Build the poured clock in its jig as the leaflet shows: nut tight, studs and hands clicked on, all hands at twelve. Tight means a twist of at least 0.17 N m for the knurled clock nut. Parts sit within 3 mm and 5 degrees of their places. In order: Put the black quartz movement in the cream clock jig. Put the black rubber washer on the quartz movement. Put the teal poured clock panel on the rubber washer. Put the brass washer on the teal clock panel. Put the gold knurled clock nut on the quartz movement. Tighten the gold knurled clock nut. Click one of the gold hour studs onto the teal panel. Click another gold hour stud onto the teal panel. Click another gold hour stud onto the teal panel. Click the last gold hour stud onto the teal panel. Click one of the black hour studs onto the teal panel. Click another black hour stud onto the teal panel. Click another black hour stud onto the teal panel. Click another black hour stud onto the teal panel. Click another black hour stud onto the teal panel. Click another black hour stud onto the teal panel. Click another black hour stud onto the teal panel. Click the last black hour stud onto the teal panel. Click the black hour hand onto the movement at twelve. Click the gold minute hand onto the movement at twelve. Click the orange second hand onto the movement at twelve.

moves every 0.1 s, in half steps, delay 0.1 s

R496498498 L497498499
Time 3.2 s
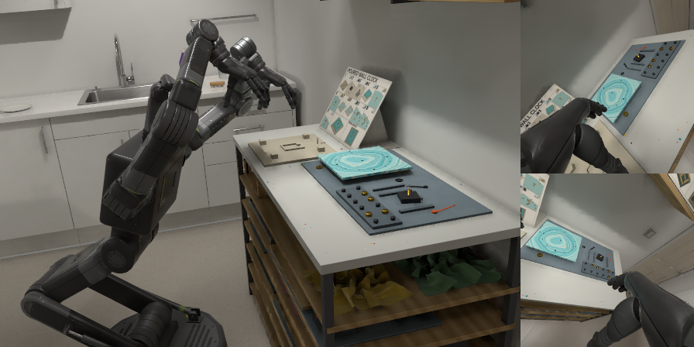C520 R484575602500600500599500484096t515488623i521606624m504606625r487607622l472604602e441571544 L507596676500600500401500516096t515512623i521394624m504394625r487393622l472396602e469602734

R499500498 L499500498
Re502498496 Le498498504
R499500498e500492493 Le493492507
R496500498e497486488 L496498498e488488510
Re496484486 Le486486511
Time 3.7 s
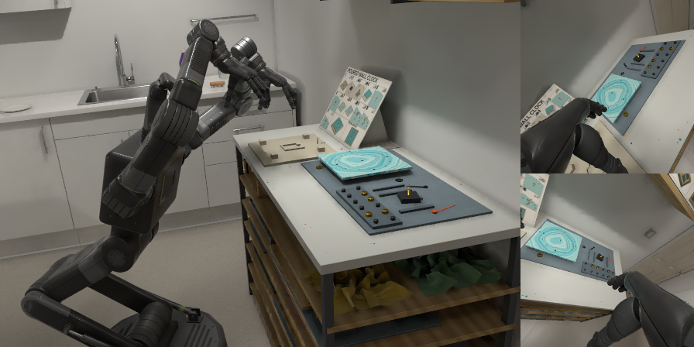C520 R484575603500600500599500484096t515488623i521606624m504606625r487607622l472604602e441570544 L507596676500600500401500516096t515512623i521394624m504394625r487393622l472396602e468601735

Re496480486 Le483482514
Re496478486 Le481480515
Re495476484 Le479478516
Re493474485 Le478476514
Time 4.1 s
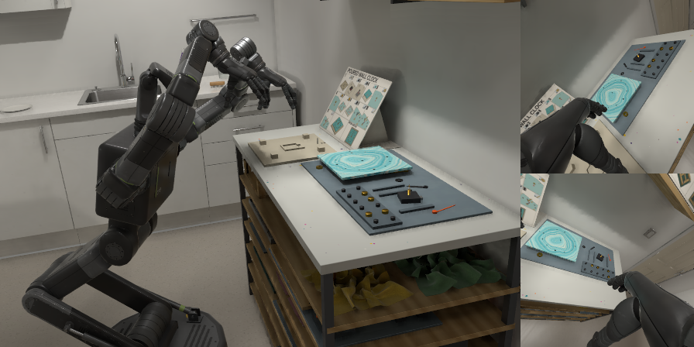C520 R484575603500600500599500484096t515488623i521606624m504606625r487607622l472604602e440566541 L507596676500600500401500516096t515512623i521394624m504394625r487393622l472396602e465597738

Re491474487 Le478474514
R498498497e492476488 Le480476513
Re492476488 L499498498e482476512
Re493476490 Le482474512
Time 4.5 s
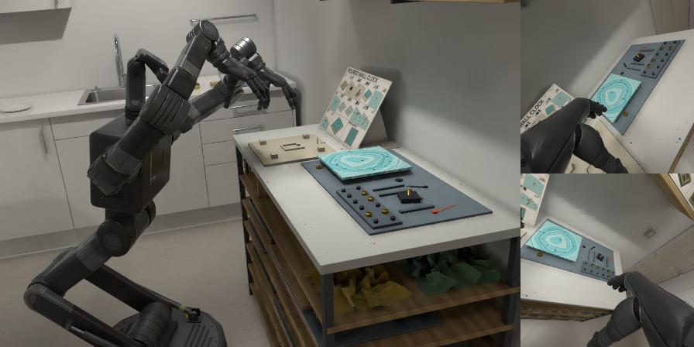C520 R484575602500600500599500484096t515488623i521606624m504606625r487607622l472604602e438560538 L507597676500600500401500516096t515512623i521394624m504394625r487393622l472396602e460592741

Re495478492 L496496498e484478508
R496496498e496484493 Le488482508
Re495488496 L497496499e492486505
Re496492498 L497496499e495492503
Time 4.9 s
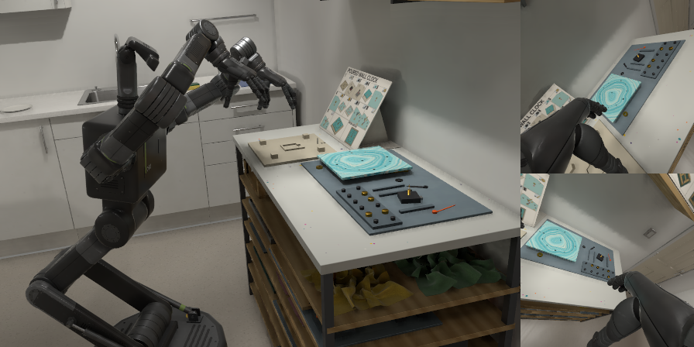C520 R484575602500600500599500484096t515488623i521606624m504606625r487607622l472604602e437556536 L507596676500600500401500516096t515512623i521394624m504394625r487393622l472396602e457587743

hold
hold
hold
B501500502
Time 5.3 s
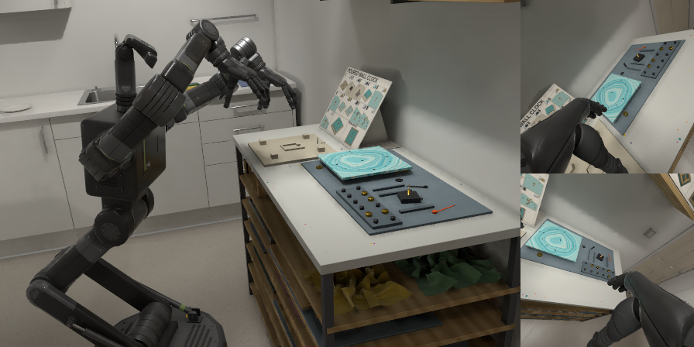C520 R484575602500600500599500484096t515488623i521606624m504606625r487607622l472604602e436555536 L507596676500600500401500516096t515512623i521394624m504394625r487393622l472396602e456586744

B503498509
B506495519
B509493530
B512491540
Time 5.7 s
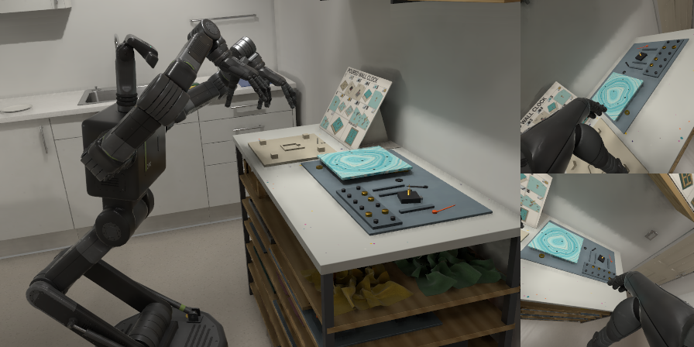C520 R486575605500600500599500486096t515488623i521606624m504606625r487607622l472604602e440555536 L506596679500600500401500513096t515512623i521394624m504394625r487393622l472396602e454586745

B515490549
B518488558
B520486564
B522485569
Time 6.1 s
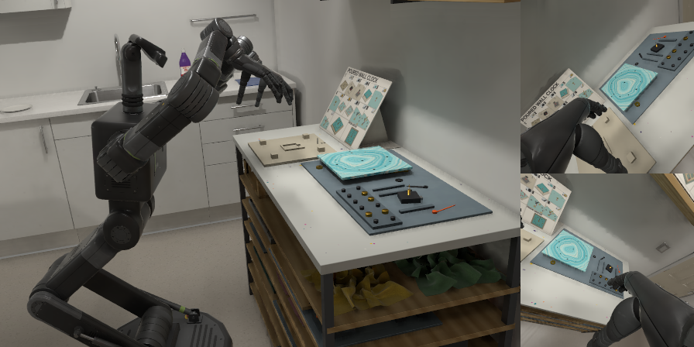C520 R495575615500600500600500501096t515488623i521606624m504606625r487607622l472604602e459555541 L504596691500600500400500499096t515512623i521394624m504394625r487393622l472396602e443586749

B523485574
B524484577
B524484578
B525484579
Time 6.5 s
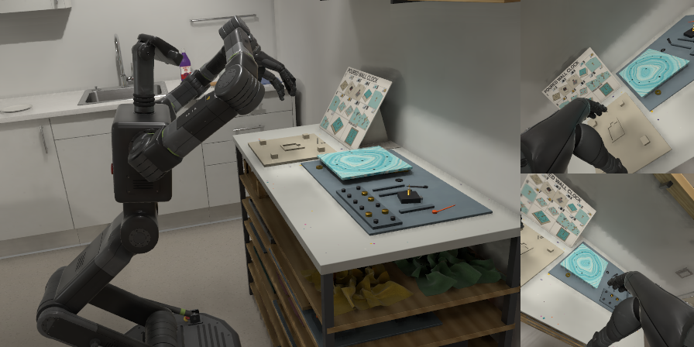C520 R505575633500600500597500523096t515488623i521606624m504606625r487607622l472604602e486555553 L497596709500600500403500477096t515512623i521394624m504394625r487393622l472396602e425586752

B525484578
B523484574
B521485569
B520487563
